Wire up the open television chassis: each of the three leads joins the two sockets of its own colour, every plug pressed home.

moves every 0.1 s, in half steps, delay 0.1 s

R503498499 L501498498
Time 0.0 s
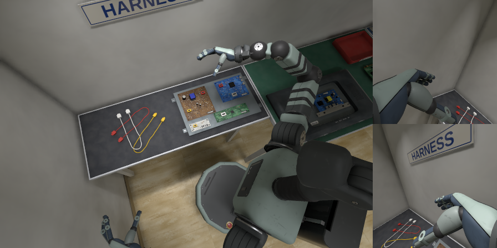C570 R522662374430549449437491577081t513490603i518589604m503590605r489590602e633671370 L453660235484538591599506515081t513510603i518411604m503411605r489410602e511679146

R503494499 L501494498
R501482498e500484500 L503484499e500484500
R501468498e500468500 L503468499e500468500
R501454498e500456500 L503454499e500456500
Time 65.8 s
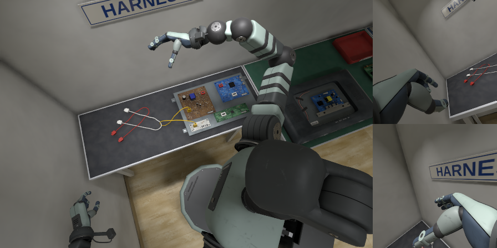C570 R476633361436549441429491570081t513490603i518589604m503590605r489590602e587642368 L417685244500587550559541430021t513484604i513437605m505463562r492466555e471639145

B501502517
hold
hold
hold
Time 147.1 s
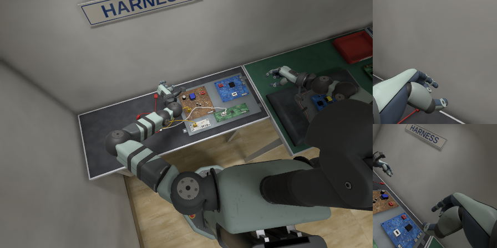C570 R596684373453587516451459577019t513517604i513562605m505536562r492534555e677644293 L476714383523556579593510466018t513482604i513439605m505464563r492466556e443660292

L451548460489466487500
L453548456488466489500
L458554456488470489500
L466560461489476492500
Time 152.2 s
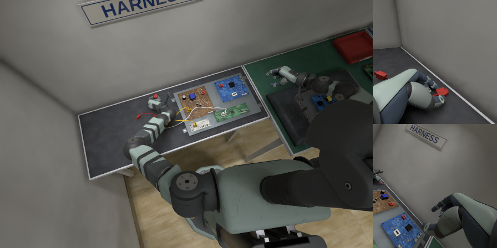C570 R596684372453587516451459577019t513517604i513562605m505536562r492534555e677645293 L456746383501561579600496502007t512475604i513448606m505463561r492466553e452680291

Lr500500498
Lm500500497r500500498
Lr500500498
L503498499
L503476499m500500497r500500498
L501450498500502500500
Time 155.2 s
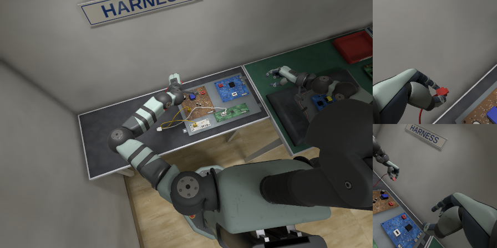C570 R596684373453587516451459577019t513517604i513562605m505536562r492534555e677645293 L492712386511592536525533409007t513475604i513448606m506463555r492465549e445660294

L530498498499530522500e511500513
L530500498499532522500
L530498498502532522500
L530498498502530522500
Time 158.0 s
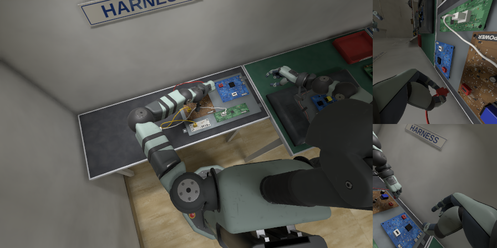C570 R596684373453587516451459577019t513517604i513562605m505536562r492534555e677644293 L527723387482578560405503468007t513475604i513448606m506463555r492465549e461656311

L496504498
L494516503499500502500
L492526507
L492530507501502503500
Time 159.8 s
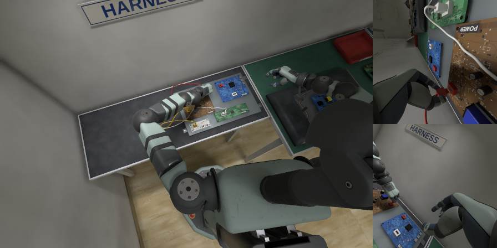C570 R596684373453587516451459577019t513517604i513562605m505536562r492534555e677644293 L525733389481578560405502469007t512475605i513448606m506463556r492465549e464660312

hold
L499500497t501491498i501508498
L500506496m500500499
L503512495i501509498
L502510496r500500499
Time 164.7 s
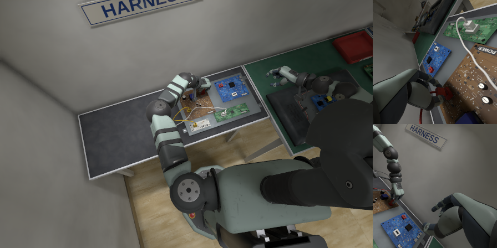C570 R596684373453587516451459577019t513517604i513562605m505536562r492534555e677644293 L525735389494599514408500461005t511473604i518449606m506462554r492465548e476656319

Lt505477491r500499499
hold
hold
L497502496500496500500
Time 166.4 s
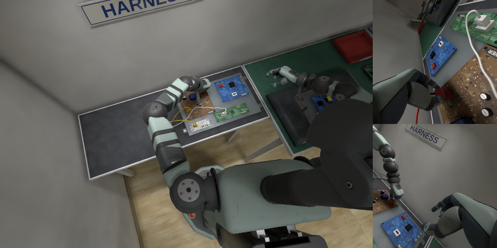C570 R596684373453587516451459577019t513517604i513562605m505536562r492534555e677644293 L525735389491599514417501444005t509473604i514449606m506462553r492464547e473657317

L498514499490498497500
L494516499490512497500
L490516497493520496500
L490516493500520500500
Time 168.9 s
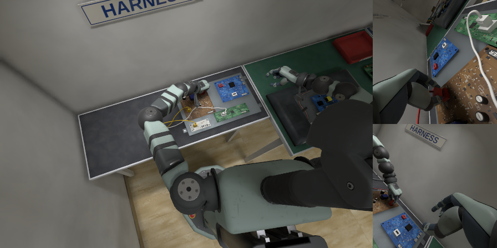C570 R596684372453587516451459577019t513517604i513562605m505536562r492534555e677644293 L525737388503598519418514444003t506471603i515447606m506462553r492463547e468661314

hold
hold
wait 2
L493512492500500500500
L493512492505500498500
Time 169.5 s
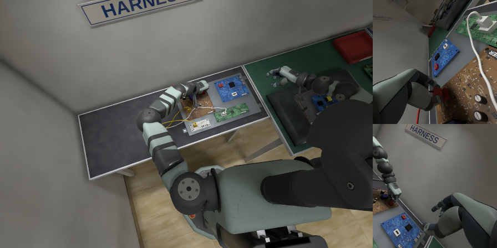C570 R596684372453587516451459577019t513517604i513562605m505536562r492534555e677644293 L525737388506598521419517444003t506470603i515447606m506462553r492463547e466662313

L496512491508502498500
L497510489509502496500
L499510490509498496500
L499510493507494495500
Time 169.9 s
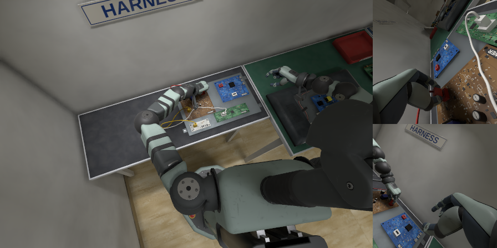C570 R596684372453587516451459577019t513517604i513562605m505536562r492534555e677644293 L525737387508596526419522445003t506471603i515447606m506462553r492463547e464663311

L498510495502498496500
L497508496494508499500
L497508496490512501500
L498508495489504499500
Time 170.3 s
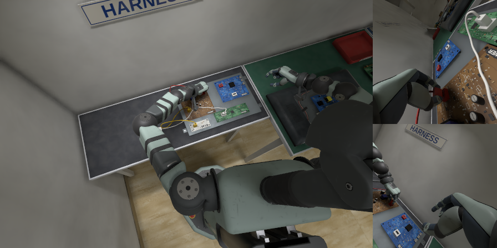C570 R596684372453587516450459577019t513517604i513562605m505536562r492534555e677644293 L525737387511595528420525446003t506471603i515447606m506462553r492463547e463664311

L498508495490496497500
hold
L499508493497500501500
hold
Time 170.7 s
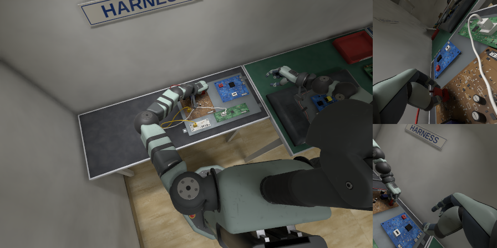C570 R596684372453587516451459577019t513517604i513562605m505536562r492534555e677644293 L525737387512597523420523444003t506471603i515447606m506462553r492463547e464663312

hold
L499510493499500502500t509474489i504532484
L499516490504498502500t509473488i504533483
L499520490508496502500t510473488
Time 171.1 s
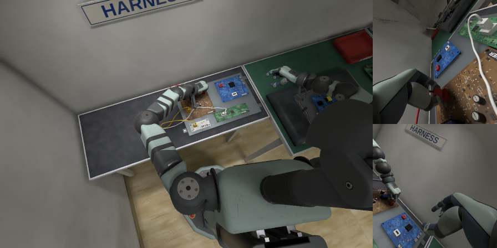C570 R596684372453587516451459577019t513517604i513562605m505536562r492534555e677644293 L525737387512597523420523444003t506471603i515447606m506462553r492463547e465663312

L497522489508496502500
L494522490503496499500
L494522494496496495500
L493524496489498496500
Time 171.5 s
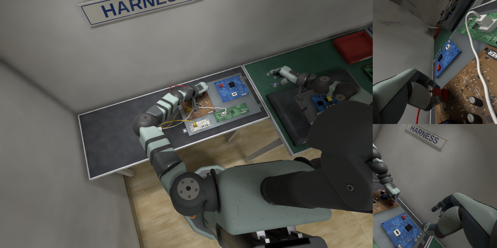C570 R596684372453587516451459577019t513517604i513562605m505536562r492534555e677644293 L525737387512595529422527443003t504470602i514447606m506462553r492463547e463665310

L495524497484502500500
L495524497485504506500
L496520495493504508500
L497522494502502508500
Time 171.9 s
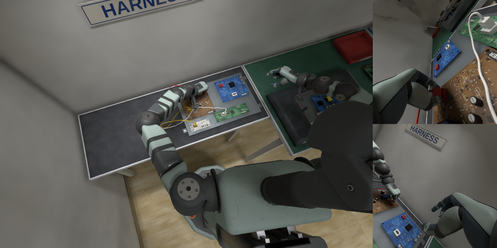C570 R596684372453587516451459577019t513517604i513562605m505536562r492534555e677644293 L525738387512597521422522442003t505470602i514447606m506462553r492464547e465664312

L495522493506500506500
L493524492506498501500
hold
hold
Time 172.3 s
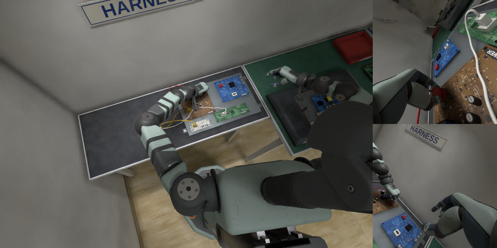C570 R596684372453587516451459577019t513517604i513562605m505536562r492534555e677644293 L525739387510596527422524443002t504469602i514447606m506462553r492464547e464665311

hold
L497510496499498502500t511475490i505532484
L499496497t510479492i504529487
L500494500499498502500t510481493i504527488
L498494499t510481494i504525490
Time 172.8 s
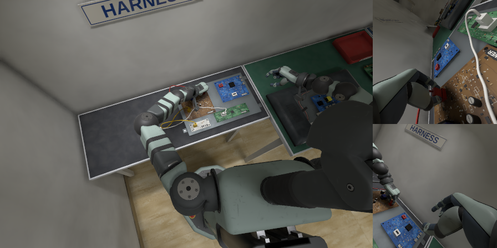C570 R596684373453587516451459577019t513517604i513562605m505536562r492534555e677645293 L525738387510596527422524442003t504470603i514447606m506462553r492464547e464664311

Lt509482494i503523490
Li504523491
L496496498t509482494i504522491
Lt509483495i503522492
Li503521492
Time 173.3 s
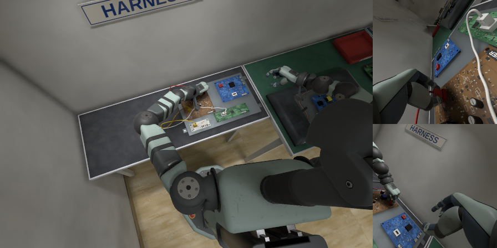C570 R596684373453587516451459577019t513517604i513562605m505536562r492534555e677644293 L525738387509596526422523442004t505472603i513448606m506462553r492464547e464664311

hold
hold
L499498497503500499500t508484495
L500500500504498500500i502520493
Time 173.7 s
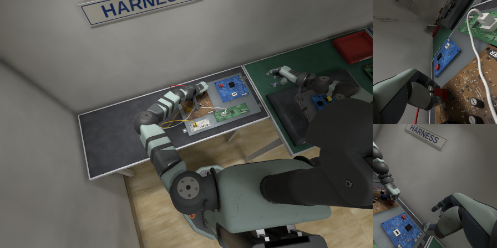C570 R596684373453587516451459577019t513517604i513562605m505536562r492534555e677644293 L525738387509596526422523442004t506472604i514448607m506462553r492464547e464664311

Lt508490497i501513495m500500502r500501502
L498500499t507500500i500502498m500501503r500502505
L497500501500500500500t507507501i500494499m499501508r500501506
Lt507507501i500492499m499501506r500501505
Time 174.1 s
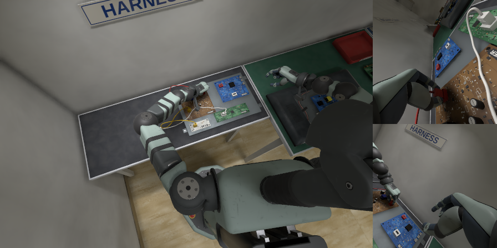C570 R596684372453587516451459577019t513517604i513562605m505536562r492534555e677644293 L525738387508596528423524441006t506474604i513448606m506463554r492465549e464664311

L499500497t505507500i499493499m500500505r500501506
Lm500500504r500501505
Lt500501500i499499500m500499505r500501505
L500500496t499501500i500499500m500499505
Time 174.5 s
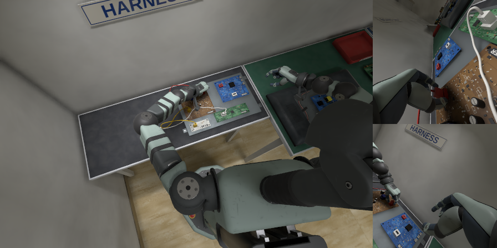C570 R596684372453587516450459577019t513517604i513562605m505536562r492534555e677644293 L525738388508596528423524441017t514481604i513440605m505464560r492466556e464664311

L506494481t499504500i500496500m500499505r500500501
L512486466
L513476459m500500501r500500499
L511468463m500500499r500500498
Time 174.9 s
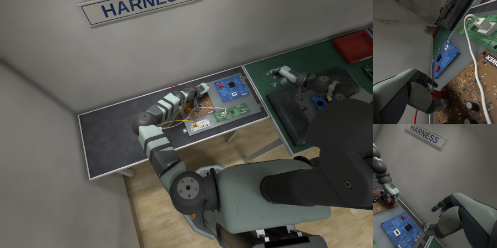C570 R596684373453587516451459577019t513517604i513562605m505536562r492534555e677644293 L526737384508596528423524441022t513484604i513437605m505463566r492466558e462663310

L509462471m500500497r500500497
L507456479m500500497r500500498e487484495
L504454484e489482496
L502456488e490480497
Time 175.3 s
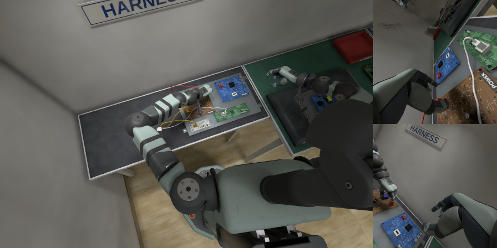C570 R596684372453587516451459577019t513517604i513562605m505536562r492534555e677645293 L528730379508596528423524441024t513486604i512436605m505463564r492466556e457659308

L502470492
hold
hold
hold
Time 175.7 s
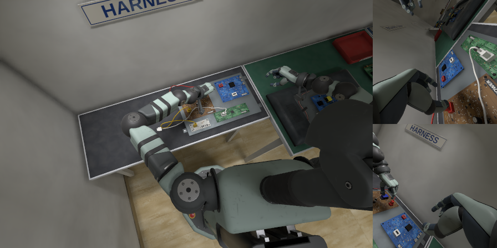C570 R596684372453587516451459577019t513517604i513562605m505536562r492534555e677645293 L529723377508596528423524441024t513486604i512436605m505463563r492466556e456656307

hold
L496464495t500498500i500501500
L492428493t500495500i500504500
L490408493
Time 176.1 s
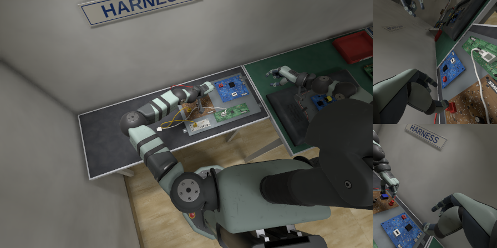C570 R596684373453587516451459577019t513517604i513562605m505536562r492534555e677645293 L529718377508596528423524441023t513485604i512436605m505463563r492466556e455655307

L491410491t500496500i500504500e486454492
Re498500504 L492412493t500496500i500504500e490460493
L492420493i500504500e496460495
L496446495i500502500e497470496
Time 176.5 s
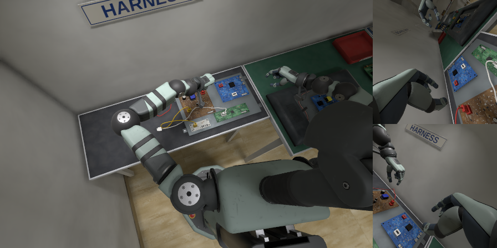C570 R596684372453587516451459577019t513517604i513562605m505536562r492534555e677645293 L527702376508596528423524441016t513481604i513440605m505463562r492466556e452645305

Lt500494499i501506499m500500498r500500498e502490501
Lt500499500i500501500m499500500r500500499
L498500499t500497500i500503500m499500500
Lt500502501i500498501m500500501r500500501 B500501500
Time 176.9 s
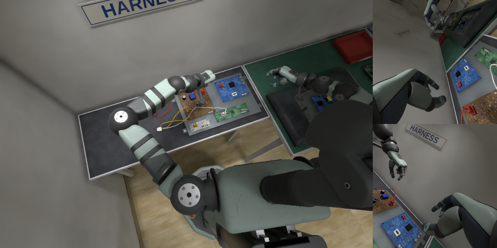C570 R596684373453587516451459577019t513517604i513562605m505536562r492534555e677645293 L527696375508596528423524441010t513476604i513445605m505463562r492466555e451641304

B499507498
Lt500502500i500499500 B496519495
L495498497500500500500 B493533492
B491545489
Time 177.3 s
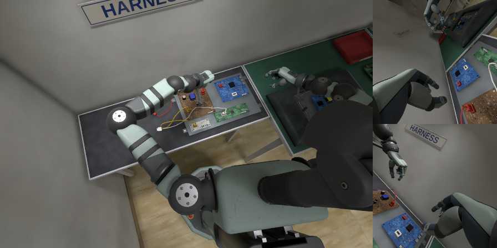C570 R594685371452586516452459577019t512517604i513562605m505536562r492534555e674645291 L525696375508596528422524442012t513478605i513443605m505463562r492466555e448641303

B490554486
B489560485
B488562484
L503500499 B488561485
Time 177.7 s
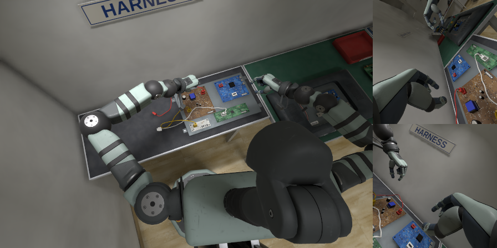C570 R575684362454587518454459579019t513517604i513562605m505536562r492534555e655645280 L506696368510596528420524445012t513478604i513443605m505463562r492466555e430641301

B489557486
B491549488
B493538490
B495526493
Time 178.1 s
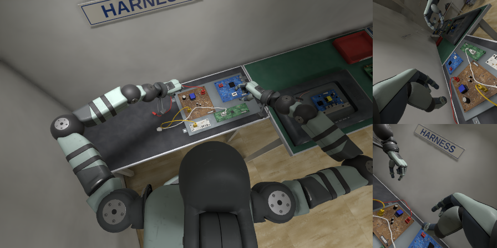C570 R557684353455587520457459581019t513517604i513562605m505536562r492534555e633645268 L488696363511596527418524448012t513478604i513443605m505463562r492466555e409641299

B497512497
hold
hold
hold
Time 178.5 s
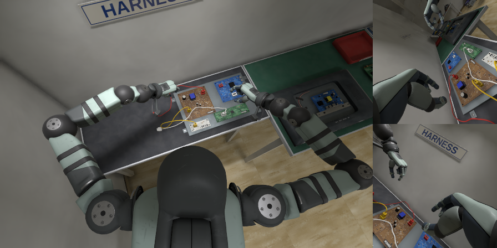C570 R554684352454587520458459581019t513517604i513562605m505536562r492534555e627645265 L485696362511596527417524449012t513478604i513443605m505463562r492466555e404641298

hold
hold
hold
hold
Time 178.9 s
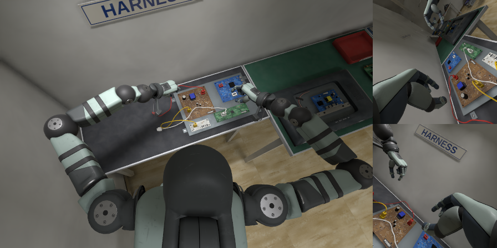C570 R554684352454587520458459581019t513517604i513562605m505536562r492534555e627645265 L486696362511596527417524449012t513478604i513443605m505463562r492466555e404641298

hold
hold
R499506497e498508504 L499506497e502508501
R497520496e498522504 L497522496e502524501
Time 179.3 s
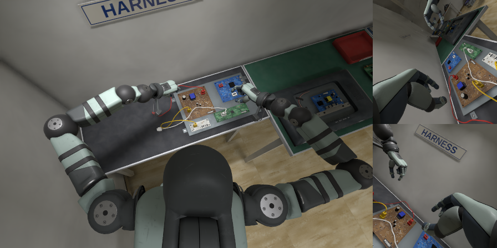C570 R554684352454587520458459581019t513517604i513562605m505536562r492534555e627645265 L486696362511596527417524449012t513478604i513443605m505463562r492466555e403641298

R496536498e498538504 L496538498e502540501
R498548499e500548504 L498548499e502548501
R498552499e498550504 L498552499e502552501
R499550497e498548504 L499550497e502550501
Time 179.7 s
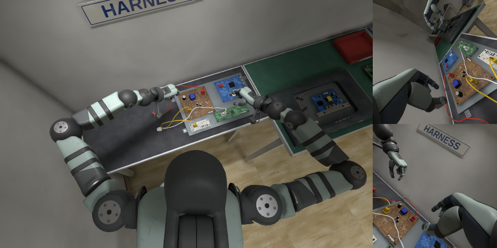C570 R554691352454587520458459581019t513517604i513562605m505536562r492534555e627652265 L486703362511596527417524449012t513478604i513443605m505463562r492466555e403648298

R499540497e498546504 L499540497e502546501
R499524497e498534504 L499524497e502532501
hold
hold
